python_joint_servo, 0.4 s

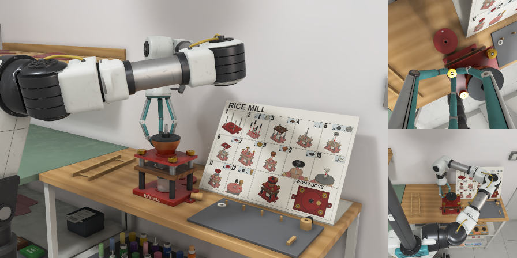R joints 106 47 -97 103 -80 98 25, 468 -179 138, -8 -9 -99, -86 -50 11, 18, tips 0 -17 198, 14 9 199, -9 9 198. Torso joints 326. Base. Camera -531 -906 471, 83 50 -22, 52 -85 2
arm.servo_j([1.859, 0.818, -1.685, 1.800, -1.395, 1.711, 0.442])
arm.gripper.move(0.018)
arm.move_thumb(0.000, -0.017, 0.198)
arm.move_index(0.014, 0.009, 0.199)
arm.move_middle(-0.009, 0.009, 0.198)
torso.move(0.326)
base.move(0.000, 0.000, 0.000)

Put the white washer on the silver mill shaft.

arm.servo_j([1.845, 0.818, -1.667, 1.795, -1.401, 1.720, 0.198])
arm.gripper.move(0.022)
arm.move_thumb(0.000, -0.020, 0.198)
arm.move_index(0.015, 0.009, 0.199)
arm.move_middle(-0.010, 0.009, 0.198)
